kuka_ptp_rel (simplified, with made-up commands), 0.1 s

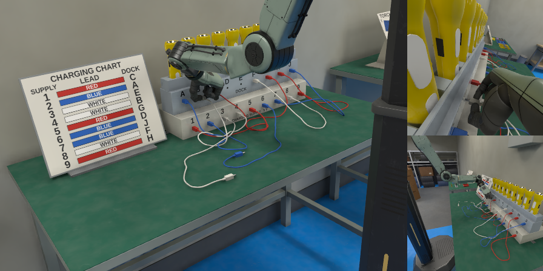R joints 7 19 68 -43 -76 117, 653 -214 117, 39 -14 -91, -32 -95 1, 1, tips 21 41 129, 24 67 132, 8 54 75, -14 52 67. Torso joints 828. Base. Camera -315 828 599, 63 -67 -40, -75 -66 -7

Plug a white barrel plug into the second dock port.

PTP_REL {A1 0.00, A2 0.35, A3 -0.52, A4 -0.03, A5 0.11, A6 0.11}
GRIP(0.0)
